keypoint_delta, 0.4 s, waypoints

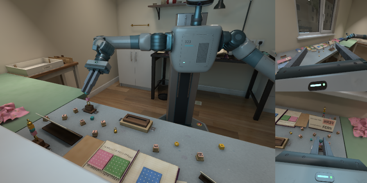R -258 293 626, -33 64 -70, -90 0 43, 15. L 631 100 496, -94 7 -34, -34 -22 91, 128. Base. Camera 1192, -1 44 90, 100 3 0

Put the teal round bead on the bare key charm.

R500512500495500502505500498 L501500500 B500500500
